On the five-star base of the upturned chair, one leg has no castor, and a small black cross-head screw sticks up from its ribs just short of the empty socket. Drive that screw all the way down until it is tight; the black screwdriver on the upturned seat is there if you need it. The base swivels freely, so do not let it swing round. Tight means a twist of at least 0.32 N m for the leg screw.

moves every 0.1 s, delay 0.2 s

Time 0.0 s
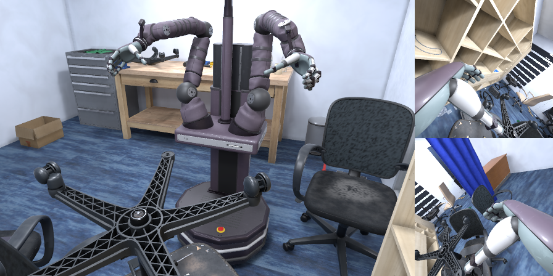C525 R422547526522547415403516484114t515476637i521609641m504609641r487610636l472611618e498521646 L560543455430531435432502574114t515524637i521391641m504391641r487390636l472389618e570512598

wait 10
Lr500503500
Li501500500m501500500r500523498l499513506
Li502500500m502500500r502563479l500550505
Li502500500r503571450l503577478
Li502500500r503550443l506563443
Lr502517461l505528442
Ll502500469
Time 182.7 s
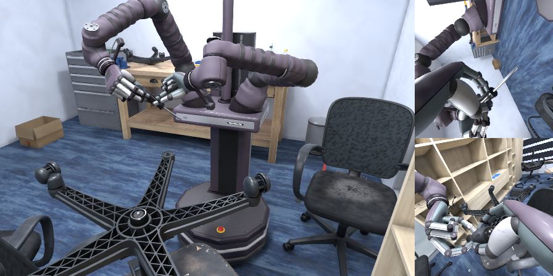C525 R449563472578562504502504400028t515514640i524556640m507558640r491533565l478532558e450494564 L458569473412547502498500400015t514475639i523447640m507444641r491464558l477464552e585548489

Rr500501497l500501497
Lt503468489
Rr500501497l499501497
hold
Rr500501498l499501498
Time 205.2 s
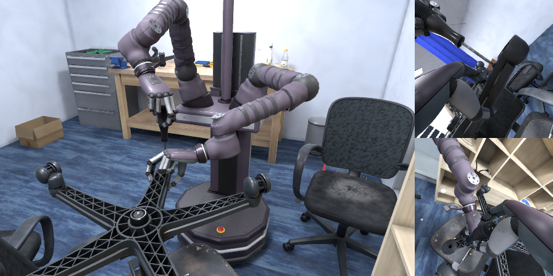C525 R465579453500600500569500427027t513520639i524563641m506562640r491536558l477535552e471498553 L462625435442577473581557489044t516491640i525434641m506431641r491464557l477464552e587561488

hold
hold
R500500501500504500500
R500499501500508500500
R500499501500511500500
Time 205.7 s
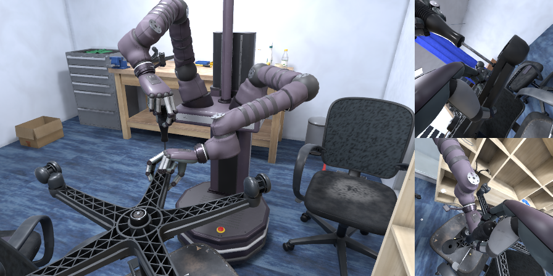C525 R465579453500600500567500426027t513520639i524563641m506562640r491536558l477535552e471498553 L462625435442577473581557489044t516491640i525434641m506431641r491464557l477464552e587561488

R499499502500512500500
R500499501500509500500t509533489m500484493
R499499502
hold
hold
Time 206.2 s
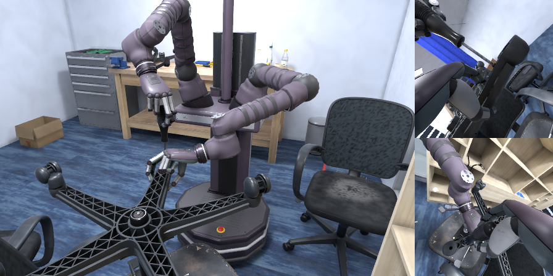C525 R465579453500600501558500419027t511521639i524563641m507563641r491536558l477535552e474496554 L462625435442577473581557489044t516491640i525434641m506431641r491464557l477464552e587561488

hold
Rt512534489
hold
R500499501500503500500
R500500501500506500500
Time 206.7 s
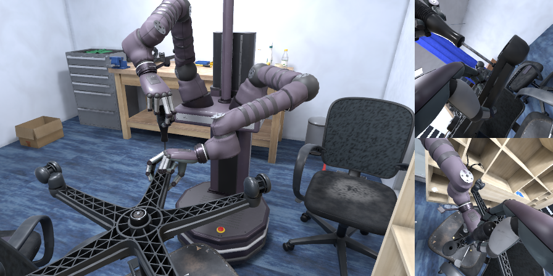C525 R465579453500600500558500419027t512521639i524563641m507562641r491536558l477535552e473496555 L462625435442577473581557489044t516491640i525434641m506431641r491464557l477464552e588561488

R500500501500508500500
R499499501500510500500
R499499501500509500500t514534489
hold
hold
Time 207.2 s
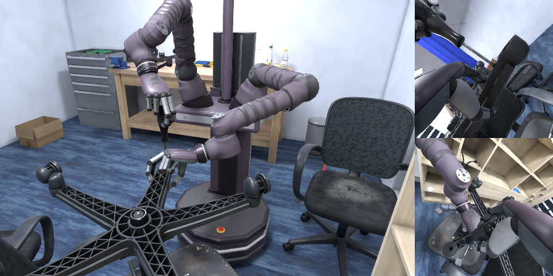C525 R465579453500600501550500413027t511521639i525562641m507563641r491536558l477535552e476495556 L462625435442577473581557489044t516491640i525434641m506431641r491464557l477464552e588561488

hold
Rt516534488
R499500502500502501500 Lt499467493i498515496
hold
Rt517534488i496481492
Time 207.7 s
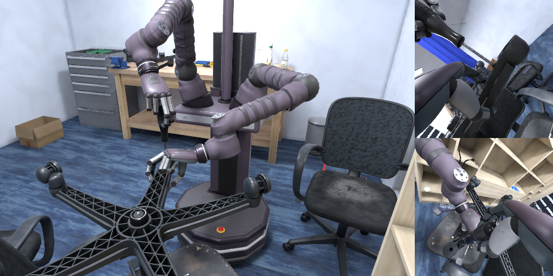C525 R465579453500600501549500413027t511521639i525562641m507563641r491536558l477535552e476495556 L462625435442577473581557489044t516491640i525434641m506431641r491464557l477464552e588561488

R499499501500502500500
Rt518534488m498483492
hold
hold
hold
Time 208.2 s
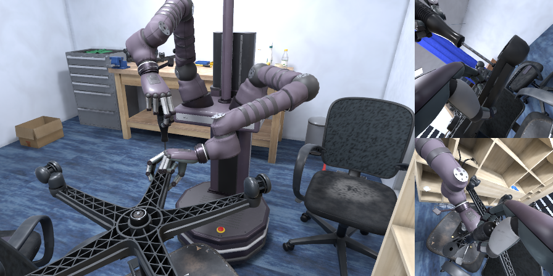C525 R465579453500600501549501413026t511521639i525562640m506562640r491536558l477535552e476495556 L462625435442577473581557489044t516491640i525434641m506431641r491464557l477464552e588561488

hold
hold
hold
Rt518534488i495480492m500484493
hold
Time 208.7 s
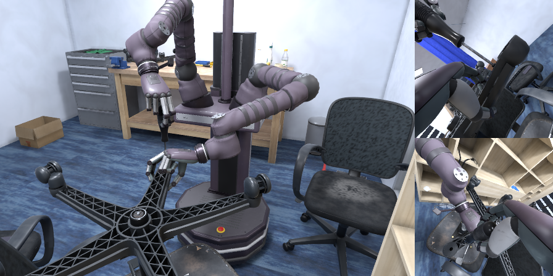C525 R465579453500600501549501413026t512521639i525562640m505562640r491536558l477535552e476495556 L462625435442577473581557489044t516491640i525434641m506431641r491464557l477464552e588561488

hold
hold
hold
hold
hold
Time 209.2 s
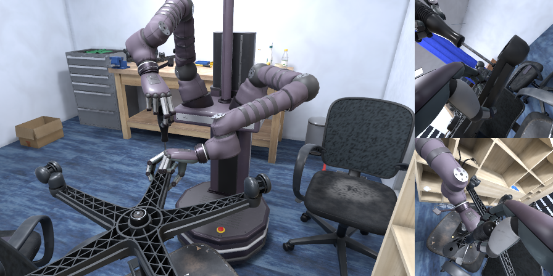C525 R465579453500600501549501413026t512521639i525562640m505562640r491536558l477535552e476495556 L462625435442577473581557489044t516491640i525434641m506431641r491464557l477464552e588561488

hold
hold
hold
hold
hold
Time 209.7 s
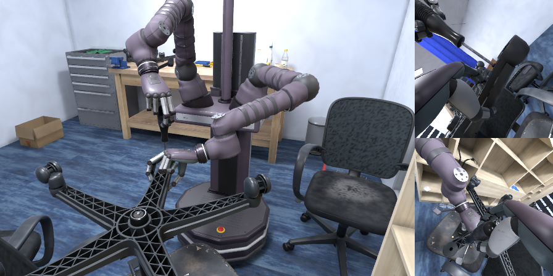C525 R465579453500600501549501413026t512521639i525562640m505562640r491536558l477535552e476495556 L462625435442577473581557489044t516491640i525434641m506431641r491464557l477464552e588561488

hold
hold
R499499501500497500500 Lt500480497i498509498m499511496
R499499502500490500500 Lt500497500i500502500m500502500
R499500502500482500500 Lt500502500i500498500m500498500
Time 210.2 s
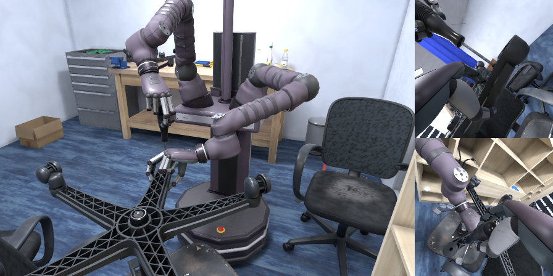C525 R465579453500600501550501414026t512521639i525562640m505562640r491536558l477535552e476495556 L462625435442577473581557489044t516491640i524434641m506431641r491464557l477464552e588561488

R500499502499478500500 L499499501t500504500i500496500m500496500
R500500501500479500500 Lt500506499i500488499m500491499r500501502l500501502
R500499501500482500500i495479492m500487494 Lt499510499i500483499m500487499r500502506l500502505
R500498501500489500500 Li500488500m500490500r500504508l501504507
R499496502t507535488m500489495 Lt499500500m500495500r500503508l501503507
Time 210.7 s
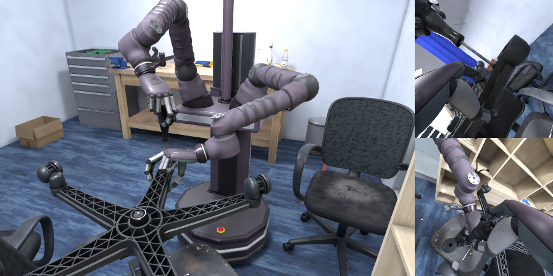C525 R465579453499600501573501431026t521520640i524563641m505559639r491536558l477535552e469498552 L462625435442577473581557489063t516500639i524422641m506422640r491465560l477466554e587561488

R499493502 Lt500496500r500502506l501501505
R499487502500503500500e504499500 Lr500500504l500500503
R499477501500510500500t504534488e508494506 Lt500498500i499501500l500500502
R498466503500518500500e513488514 L500498502r500500502
R492459510499526500500t497532489i498480492m501486492e514479526 L502495503m500501500r500500501
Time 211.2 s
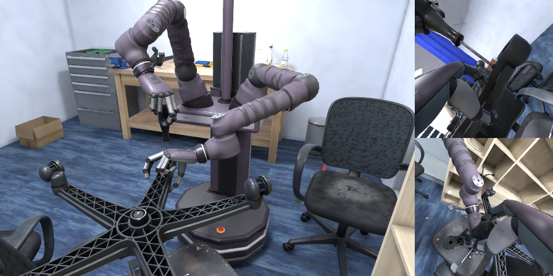C525 R465578453500600501574501433026t522521640i524565641m505560641r491536558l477535552e469499552 L462625435442577473581557489067t515499639i524417641m506417640r491468569l478468562e588561488

R483462521499531500500e514475534 L505491505
R474478529500534500500t492531490m501488494e514476537 L509487505
R468482533500535500500e514478539 L513480507498501500500
R466483536500535501500e516481538 L517470508493507501500t500499500
R465484537500535500500t501532490i496481493m500485493e518485535 L518462507488514503500
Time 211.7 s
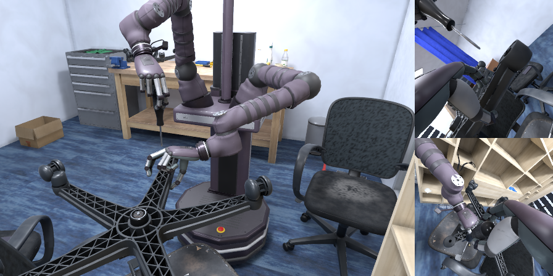C525 R458565461500600500540500408026t518521639i526564641m506562640r491536558l477535552e475489566 L464621436442577473581557489067t515500640i523418641m506418640r491468570l478468562e590558489

R468486533502533496500e517490525 L517457505481522504500
R473490528504532489500t504532489e510495513 L517455503476528505500
R481496518507529478500e495500498 L515453505473530506500
R489502510509527467500e479505486 L513452512472531506500
R494506504509525460500e468508479 L508453524473530506500
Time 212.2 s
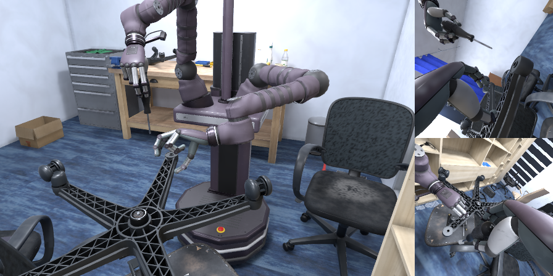C525 R447560473512599502494503400026t519521639i526564641m506561640r491536558l477535552e480484577 L471604438430566473569553451066t515498639i523418641m506418640r491468570l478468562e598559491

R496508502509524457500e465509479 L504453536475528505500
R498507502508522459500t504533489i495481493e467509481 L502454544476527505500
R499506503507519464500e471509485 L501453548477526505500
R500505503505514473500e478507489 L501454548477526504500
R500504502503510481500e485506492 L500454549477526504500
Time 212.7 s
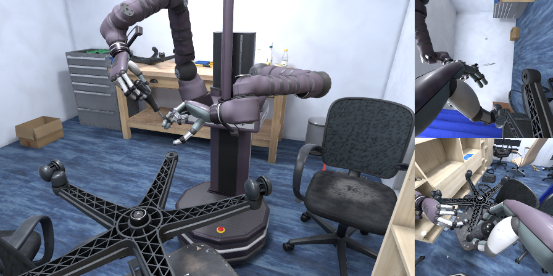C525 R448562474564577500469526409026t522521639i524565641m506561640r491536558l477535552e467487570 L472584452416551482538532413066t515498639i523418641m506418640r491468570l478468562e600558492

L499454548478526504500
R501500502500502495500 L496458545479525504500
L486472535484519504500
L475489525489513502500
R499499501500499500500 L468503514495507501500
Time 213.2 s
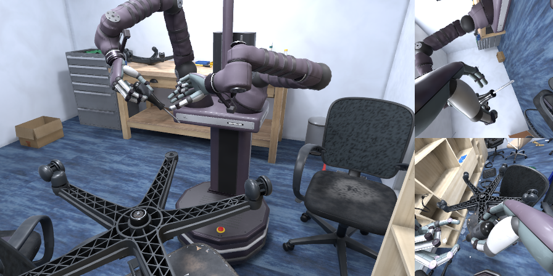C525 R449563474576565496467534412026t523521639i524565641m506560640r491536558l477535552e464488569 L470566472409543500502503400066t515498639i523418641m506418640r491468570l478468562e598551492

Ri497480492m500487494 L468509507
L475509503
L483506502
L491504501
hold
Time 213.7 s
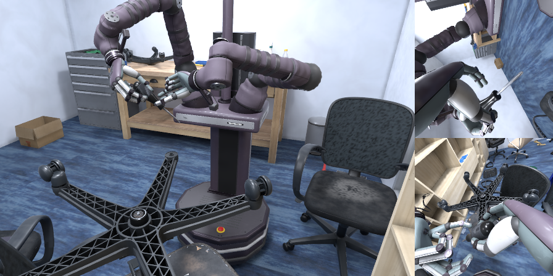C525 R449563474576565497467534412026t523521639i525565641m506560640r491536558l477535552e464488569 L460568475409542502497500400066t515498639i523418641m506418640r491468570l478468562e588552489

hold
hold
hold
hold
L500499499499500502500t500496500i500505500m500505500
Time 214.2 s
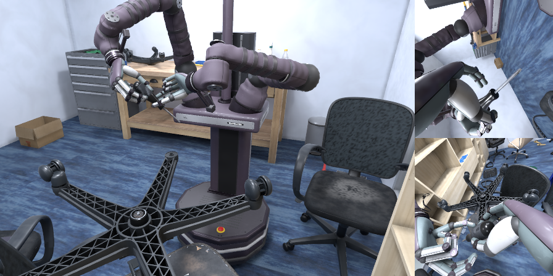C525 R449563474576565497467534412026t523521639i525565641m506560640r491536558l477535552e463488569 L459569475409542502497500400066t515498639i523418641m506418640r491468570l478468562e587552489

L501499497498501503500
L501499495498502504500t500496500i500505500m500505500
L501499495499502504500t500497500i500505500m500505500
Rt501533489m500488495 Li500506500m500505500
Lt500497500i500506500m500505500
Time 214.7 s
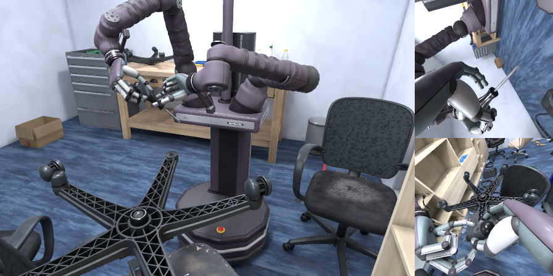C525 R449563474576565497467534412026t523521639i525565641m506560640r491536558l477535552e463488569 L459569473408539503496498400055t515494639i523424641m506424640r491468570l478468562e587554488

Lt500497500i500506500m500505500
Lt500497500i500506500m500505500
Lt500497500i500506500m500505500
Lt500497500i500506500m500505500
Lt500496500i500506500m500505500
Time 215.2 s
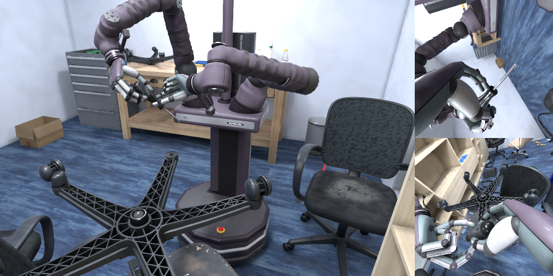C525 R449563474576565497467534412026t524521639i525565641m506560640r491536558l477535552e463488569 L459569473407538503496498400042t515490639i523434641m506432640r491468570l478468562e587555488

Lt500496500i500506500m500505500
Lt500495500i500506500m500505500
Lt500495500i500506500m500505500
Lt500495500i500506499m500505500
Lt499495500i500506499m500505500
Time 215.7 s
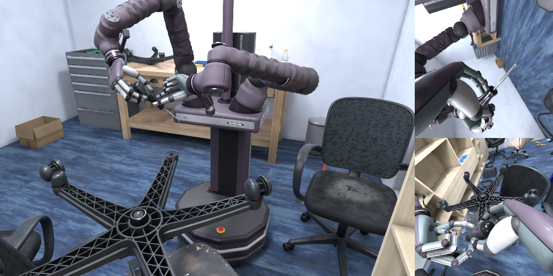C525 R449563474576565497467534412026t524522639i525565641m506560640r491536558l477535552e463488569 L459569473407538503496498400025t516482640i523444641m506440641r491468570l478468562e587555488

Lt499495500i500501500m500499500
Lt500495500
Lt500499500
Lt501489498i499508497m500508497r500500499l500500499
Lt502478494i497515494m499515495r500500496l500500497
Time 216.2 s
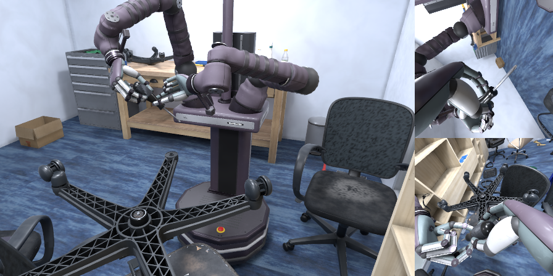C525 R449563474576565497467534412026t524522639i525565641m506560640r491536558l477535552e463488569 L459569473407538503496498400020t515477640i524445641m506440641r491468570l478468562e587555488

Lt503468489i496519491m499518492
Lr500500496l500500497
Lt503468489i497518492m499517493r500499496l500499497
Ll500499497
Lr500499497l500499497
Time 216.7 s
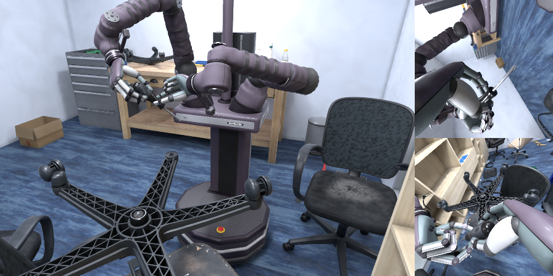C525 R449563474576565497467534412026t524522639i525565641m506560641r491536558l477535552e463488569 L459569473407538504495498400015t515475639i523448640m506444640r491467565l478468558e587555488

Lm500516492r500499497l500499497
hold
Lt502467488r500499497l500499498
hold
L500499501499500500500r500499498l499499498
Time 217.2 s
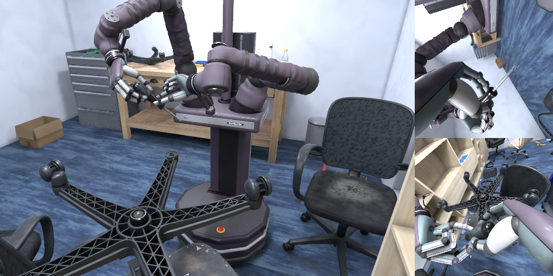C525 R449563474576565497467534412026t524522639i525565641m506560641r491536558l477535552e463488569 L459569473407537504495498400014t516476640i525449641m506444640r491466560l478467554e587555488

hold
Lr500498499l499499499
hold
hold
hold
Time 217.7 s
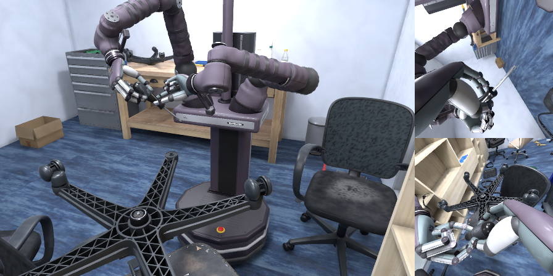C525 R449563474576565497467534412026t524522639i525565641m506560641r491536558l477535552e463488569 L459569473407537503495498400014t515476639i525448641m506444640r491463558l477465552e587555488

hold
hold
hold
hold
hold
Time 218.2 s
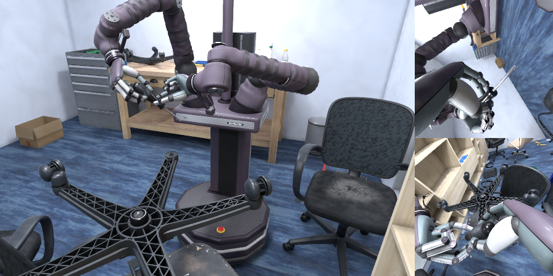C525 R449563474576565497467534412026t524522639i525565641m506560641r491536558l477535552e463488569 L459569473407537503495498400014t516476639i525448641m506444640r491463558l477465552e587555488

hold
hold
hold
Rt499525493i497483495m500491497
Rt500509498i499494498m500497499
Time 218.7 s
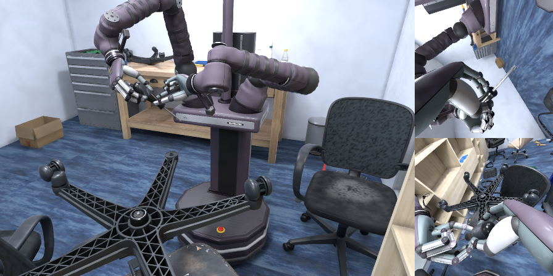C525 R449563474576565497467534412026t524522639i525565641m506560641r491536558l477535552e463488569 L459569473407537503495498400014t516476639i525448641m506444640r491463558l477465552e587555488

Rt500499500i500501500m500501500
Rt500497500i500503500m500503500
Rt500495500i500505500m500505499
R501499501t496483500i500515499m500517499r500498505l501498505
Rt494483500i499516499m501521498r500496508l501497507
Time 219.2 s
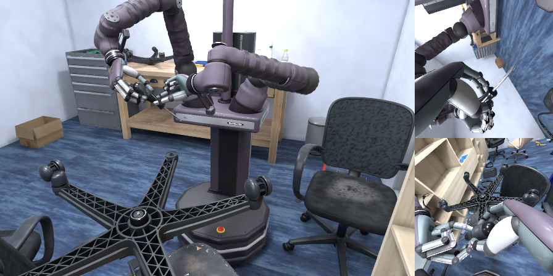C525 R449563474576565497467534412033t523519639i525569641m505564641r491536558l477535552e463488569 L459569472407537503495497400014t515476639i525449641m506444640r491463558l477465552e587555488

Rt494488500i499508499m501515499r500496508l501497508 L500499501
Rt496497500m501504500r500499507l500499505
Rt497500500m500498501r500500504l500500503
Rr500500503l500500502
hold
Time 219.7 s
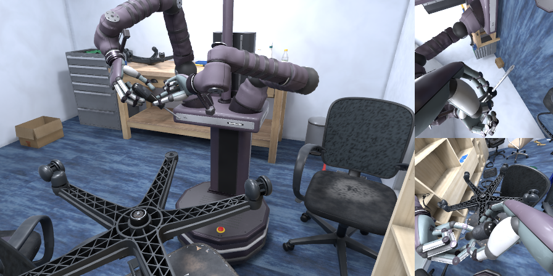C525 R449563474576565497468534412063t516503639i524581640m507582640r491532569l478532561e464488569 L459569472407538503495497400014t515476639i525449641m506444641r491463558l477465552e587555488

Rm500499500
hold
R499499502
R495495502
R489490502
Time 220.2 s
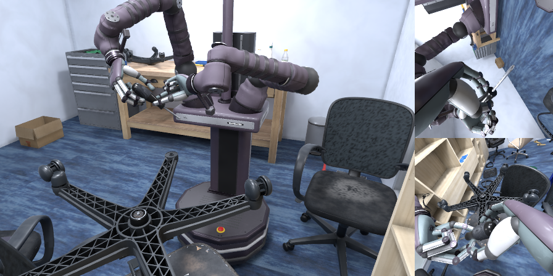C525 R449563474576565497467534412062t515503639i524581640m506581641r491532570l478532562e464488569 L459569472407538503495497400014t515476639i525449641m506444641r491463558l477465552e587555488

R478480502
R466472503 L501500501
R455468505 L504503499501499500500
R448469509 L508508496501498500500
R442474513e474512489 L518518491503495499500t503467488i494518491l500499500
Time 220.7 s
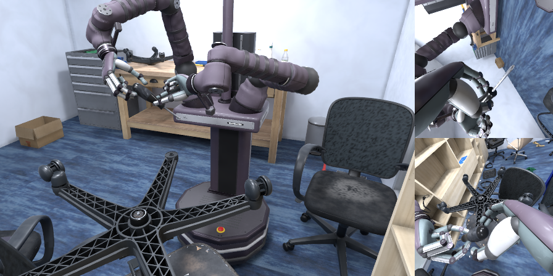C525 R439555474576565497467534412062t515503639i524581640m506580641r491532570l478532562e459489568 L459569472407538503496498400014t515476639i525449641m506444641r491463558l477465552e587555488

R440479516e472514487 L527527487504493498500
R441484518 L538538482505490497500
R445487518 L546545478506488497500
R457490515 L552550477507485496500
R469493511 L555551477507484496500
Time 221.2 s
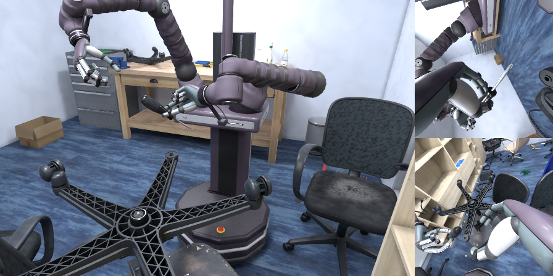C525 R413546481576565497467534412062t515503639i524581640m506580641r491532570l478532562e448494565 L472583464409541494509504400014t515475639i521448641m506444640r491463558l477464552e598560491

R484496506 L555551477507483496500
R493498503 L554553477507483496500
L552555478507482495500
L549558478506482495500
L542561480506482494500t502468488i498518491
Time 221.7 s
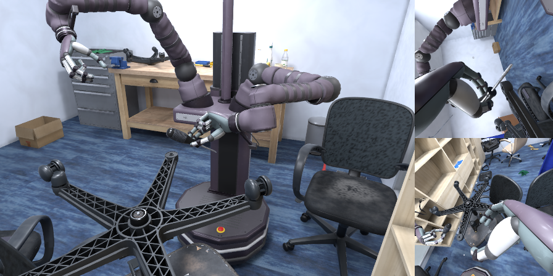C525 R407545482576565497468534412062t515503639i524581640m506580641r491532570l478532562e443497563 L495606453415548477533513407014t515475639i521448641m506444640r491463558l477464552e615566500

L535565482505483493500
L523570486505484491500
L512573489505486490500
R500499502 L497574492504489488500
L485574495504492487500
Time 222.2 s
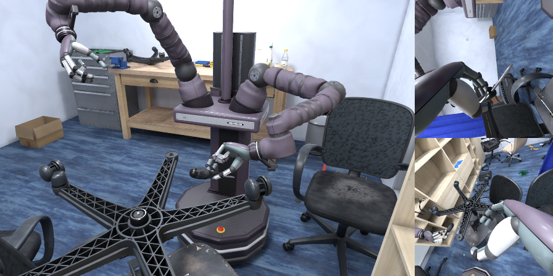C525 R407545482576565497467534412062t515503639i524581640m506580641r491532570l478532562e443497563 L506632446427557464553515417014t515475639i523448641m506444641r491463558l477464552e621573504

L473572497503496486500
L464569498503498486500
L456565498503500484500
L450561497503501482500
L445556495502502480500
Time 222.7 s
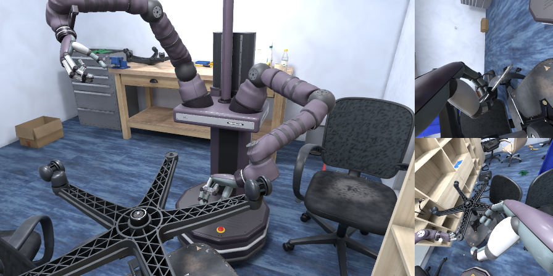C525 R407545482576565497467534412062t515503639i524581640m506580641r491532570l478532562e443497564 L494666444443574463561507421014t515475639i523448641m506444641r491463558l477464552e604579494

L441551493501502478500
L442541491499502478500
L447531491498501479500
L459519492497500484500
R501499501 L471510494497500488500
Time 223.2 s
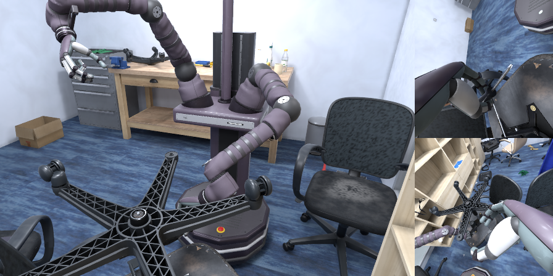C525 R407545483576565497467534412062t515503639i524581640m506580641r491532570l478532562e443497564 L473685441466588465558490419014t515475639i523448641m506444641r491463558l477464552e566581486

L484503496
L493500499
hold
hold
Lt501468489i497517492
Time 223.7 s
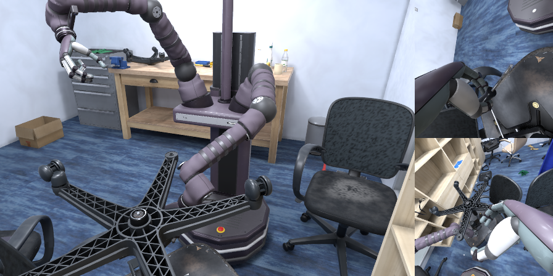C525 R407545483576565497467534412062t515503639i524581640m506580641r491532570l478532562e443497564 L467688439474589464557484419014t515475639i523448641m506444641r491463558l477464552e552581487

hold
R502499501
hold
hold
hold
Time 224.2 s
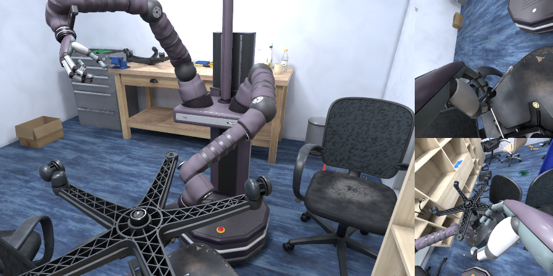C525 R407545483576565497468534412062t515503639i524581640m506580641r491532570l478532562e443497564 L467687439473589463557484420014t513475639i523448641m506444641r491463558l477464552e552581487

hold
hold
hold
hold
hold
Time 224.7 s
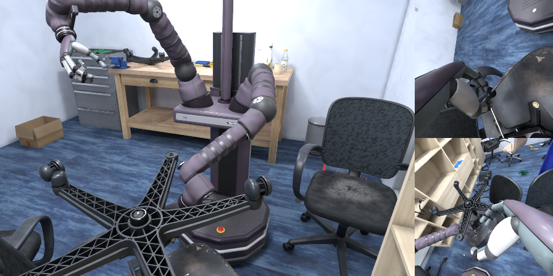C525 R407545483576565497468534412062t515503639i524581640m506580641r491532570l478532562e443497564 L467687439473589463557484420014t513475639i523448641m506444641r491463558l477464552e552581487

L501498500
hold
Lt504468489m499517491
L501499501
R502502501e500506496 L501502501e500505500
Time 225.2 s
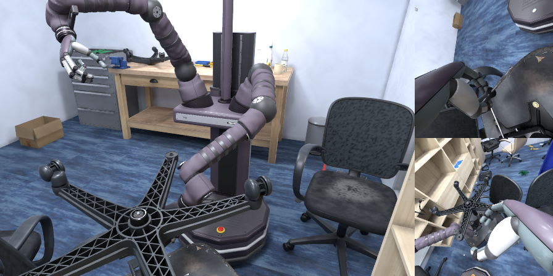C525 R407545483576565497468534412062t515503639i524581640m506580641r491532570l478532562e443497564 L467687439473589464557484420014t513475639i523448641m506444641r491463558l477464552e553581487

R502509501e500512496 L501509501e500512500
R502518501e500521496 L500517501e499520500
R501526501e499527497 L500525501e498528501
R501532501e499530497 L500532501e497534501
R501533501e498530497 L501533500e498534501
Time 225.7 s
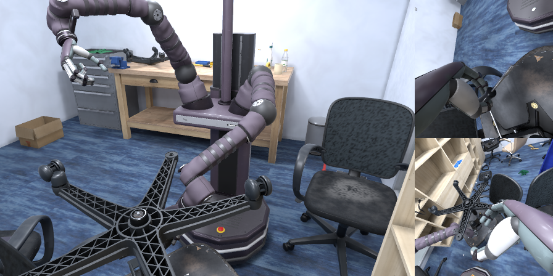C525 R407550483576565497468534412062t515503639i524581640m506580641r491532570l478532562e444502563 L467692439473589464557484420014t514475639i523448641m506444641r491463558l477464552e552586487

R501530501e499530498 L501530500e498532501
R501528501e499530498 L501528501e499530501
R501527501e499530498 L500527501e499530500
R501527501e499530498 L500527501e499530500
R501527501e499530498 L500526501e499529500
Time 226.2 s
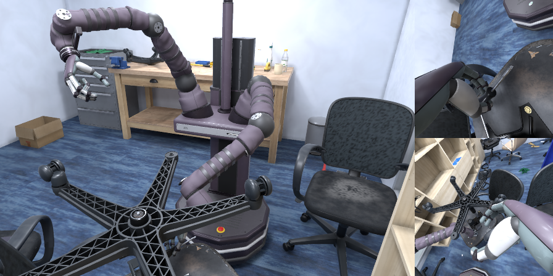C525 R407564483576565497468534412062t515503639i524581640m506580641r491532570l478532562e444513563 L467707439473589463557484420014t514475639i523448641m506444641r491463558l477464552e552599487

R501526501e499530498 L500526501e500529500
R501523501e499530498 L500523501e501527500
R501517501e499527498 L501518501e502521499
R501509501e499517498 Le501513499
L501503500
